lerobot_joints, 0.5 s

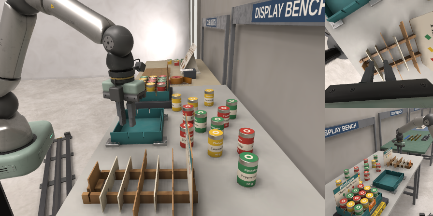R joints 3 24 -35 98 15 63 -96, 477 -251 188, 0 0 -100, 80 -59 0, 22. Torso joints 479. Base. Camera 467 -835 449, 18 91 -36, 98 -21 -5
{"j1.pos": 3.2, "j2.pos": 24.2, "j3.pos": -34.6, "j4.pos": 97.7, "j5.pos": 15.1, "j6.pos": 63.0, "j7.pos": -95.9, "grip.pos": 20, "t1.pos": 478.6, "forward.pos": 0.0, "left.pos": 0.0, "turn_left.pos": 0.0}

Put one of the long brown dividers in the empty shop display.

{"j1.pos": 20.1, "j2.pos": 35.4, "j3.pos": -27.5, "j4.pos": 87.4, "j5.pos": 17.7, "j6.pos": 61.5, "j7.pos": -123.9, "grip.pos": 20, "t1.pos": 478.7, "forward.pos": 0.0, "left.pos": 0.0, "turn_left.pos": 0.0}
